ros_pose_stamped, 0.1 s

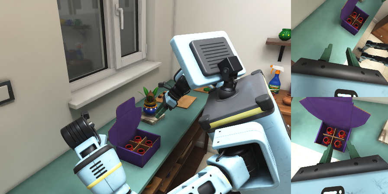R 462 -88 215, 57 22 -80, 36 -93 0, 45. L 550 340 262, 19 -62 -76, -96 -29 0, 44. Base. Camera 148 870 752, 34 -85 -40, -93 -37 0
right_pose: {position: {x: 0.4620, y: -0.0879, z: 0.2146}, orientation: {x: -0.932, y: -0.171, z: -0.314, w: 0.059}}
right_gripper: {position: 0.0455}
left_pose: {position: {x: 0.5498, y: 0.3395, z: 0.2624}, orientation: {x: 0.754, y: -0.559, z: 0.278, w: 0.203}}
left_gripper: {position: 0.0444}
base: {forward: 0.0000, left: 0.0000, turn_left: 0.000}

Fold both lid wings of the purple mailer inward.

right_pose: {position: {x: 0.4623, y: -0.0878, z: 0.2145}, orientation: {x: -0.932, y: -0.171, z: -0.314, w: 0.058}}
left_pose: {position: {x: 0.5502, y: 0.3396, z: 0.2620}, orientation: {x: 0.754, y: -0.559, z: 0.278, w: 0.203}}
base: {forward: -0.0094, left: 0.0290, turn_left: -0.061}
